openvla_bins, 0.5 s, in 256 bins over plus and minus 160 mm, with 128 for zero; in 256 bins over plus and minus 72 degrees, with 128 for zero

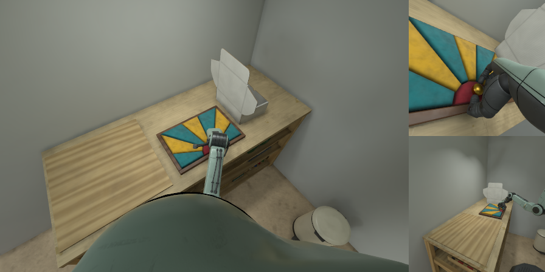R 38 53 986, 0 58 82, -1 -82 58, 22, tips 22 28 129, 22 86 131, 8 52 90, -14 48 79. Base. Camera 872, 0 -58 -82

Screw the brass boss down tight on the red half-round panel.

128 127 129 128 92 78 49 128 128 128 128 128 128 128 128 128 128 128 128 128 128 128
